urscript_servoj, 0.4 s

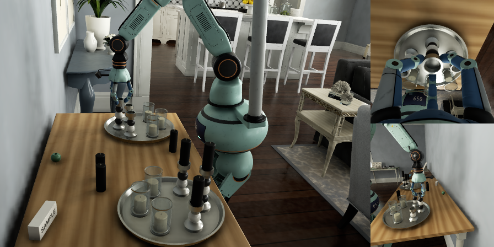R joints 12 23 112 2 38 103, 426 -95 146, -1 0 -100, -46 -89 0, 37, tips 0 -27 146, 24 12 146, -22 14 146. Torso joints 280. Base. Camera 488 1328 650, -24 -89 -39, -97 22 9
servoj([0.2110, 0.4007, 1.9604, 0.0424, 0.6585, 1.8016])
rq_move(189)
set_thumb([0.000, -0.027, 0.146])
set_index([0.024, 0.012, 0.146])
set_middle([-0.022, 0.014, 0.146])
set_torso([0.280])
set_base([0.000, 0.000, 0.0000])

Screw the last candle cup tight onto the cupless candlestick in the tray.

servoj([0.2133, 0.3998, 1.9587, 0.0513, 0.6627, 2.2502])
rq_move(216)
set_thumb([0.000, -0.012, 0.140])
set_index([0.005, 0.004, 0.137])
set_middle([-0.006, 0.001, 0.138])
set_base([0.000, 0.000, -0.0001])
